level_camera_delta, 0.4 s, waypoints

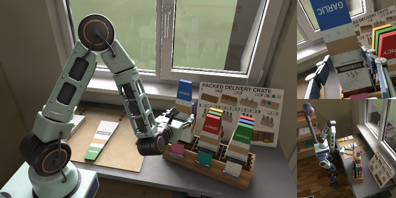R 130 556 722, 45 27 85, 89 1 -46, 75. Base. Camera 846, 0 55 84, 100 1 0

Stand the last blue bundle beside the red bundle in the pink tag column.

R510527520503500498498 B500500500
